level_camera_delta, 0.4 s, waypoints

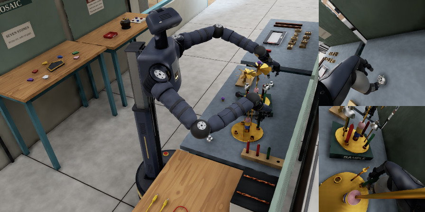R 444 1025 1228, 0 100 1, 79 0 62, 4, tips 15 36 124, 24 56 125, 6 54 125, -10 42 56, -22 42 51. L 657 1023 1670, 0 100 0, -97 0 -23, 23, tips 15 -21 125, 15 -73 126, 7 -44 74, -10 -41 66, -21 -40 59. Base. Camera 1103, -6 58 81, 99 11 0

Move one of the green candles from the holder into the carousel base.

R500510500500500500496t501510497i498493497m500497499r500500500l501499501 L500500500500500500501t500499500i500500500m500500499r500500500l500500500 B500500500
